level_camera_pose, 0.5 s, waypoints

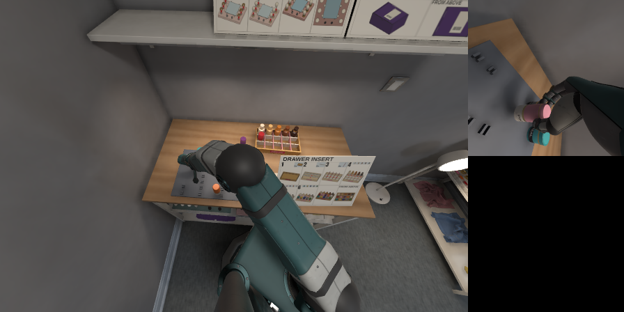R -231 738 419, 13 90 42, -96 0 29, 30, tips 16 23 124, 24 68 126, 7 69 125. Base. Head 35 58. Camera 850, 0 85 53, 100 0 0
R442684355513590542404500529030t500500500i500500500m500500500 B500500500 E500500

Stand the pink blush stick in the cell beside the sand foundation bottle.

R462669364518590540409500541016t501513497i499493499m500492498
